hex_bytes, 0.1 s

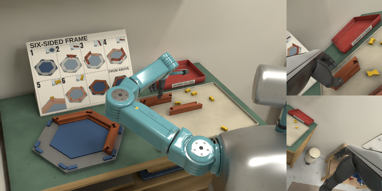R 747 592 1044, 0 100 0, -3 0 100, 96, tips 15 -12 123, 21 106 124, 4 106 125. L 78 835 1273, 0 100 0, 38 0 -92, 41, tips 15 -19 125, 21 -75 125, 4 -75 126. Base. Camera 891, 1 56 83, 100 -3 0

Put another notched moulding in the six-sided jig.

80080080080080080000080080080080080080080080080080C807805800800800911800800800800800800800800800800800800
